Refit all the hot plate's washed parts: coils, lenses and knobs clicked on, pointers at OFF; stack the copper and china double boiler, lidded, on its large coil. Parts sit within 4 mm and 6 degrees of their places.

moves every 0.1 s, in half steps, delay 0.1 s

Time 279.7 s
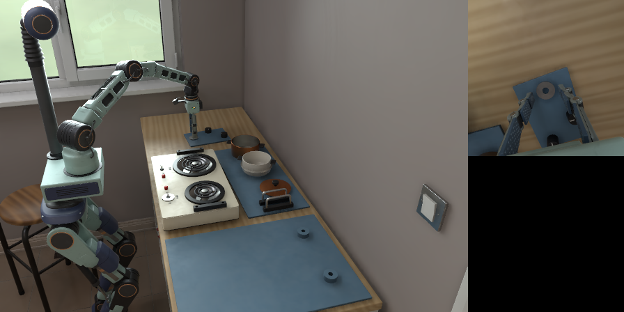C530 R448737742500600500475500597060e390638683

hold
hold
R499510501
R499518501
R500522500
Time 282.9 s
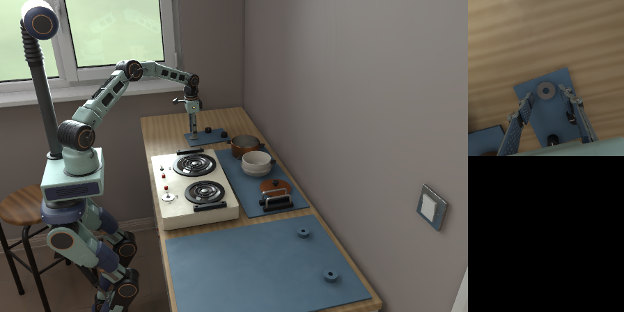C530 R448737742500600500475500597060e390638683

R500518500
R500522500
R500518500
R500512500
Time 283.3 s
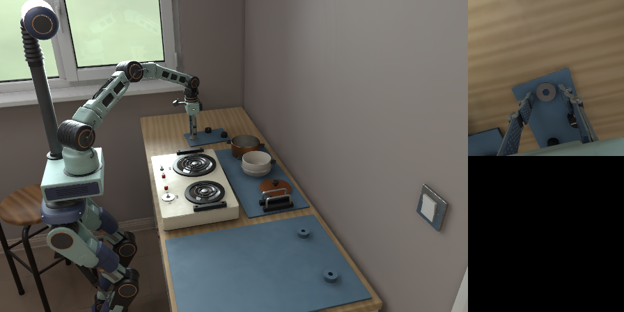C530 R448740742500600500475500597060e390639684

hold
hold
R500498500500500500473
hold
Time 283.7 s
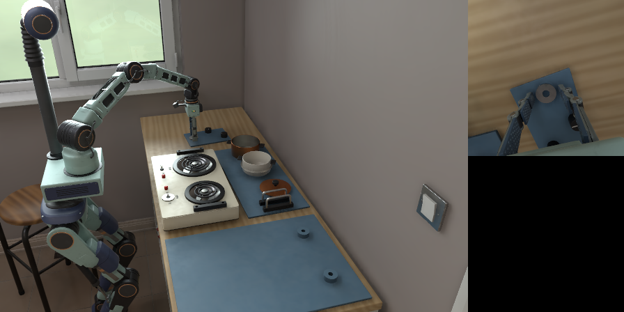C530 R448742742500600500475500597060e391640684

hold
hold
hold
hold
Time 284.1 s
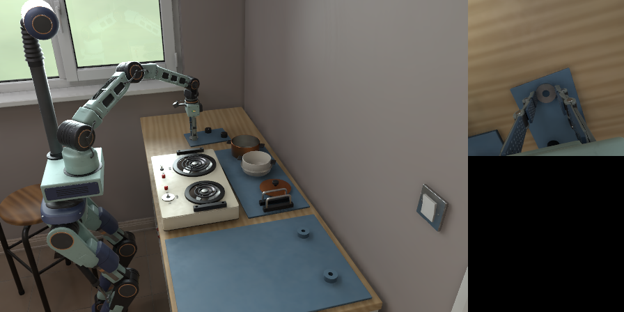C530 R448742742500600500475500597044e390640684

hold
hold
R500482500
R500460494
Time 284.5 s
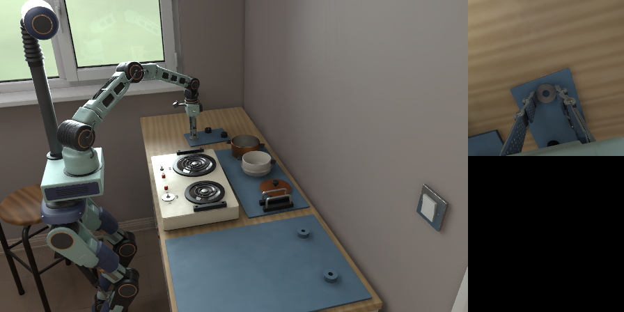C530 R448742742500600500475500597043e390640684

R495440473e479454481
R488436448
R480448424
R478468406
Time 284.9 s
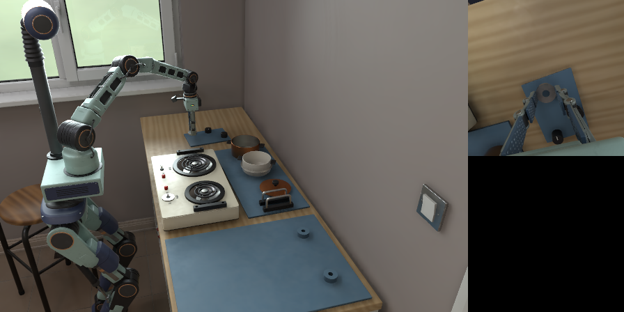C530 R447731736500600501475499597043e387630679

R476478399
R476480399
R476482399
R478482398
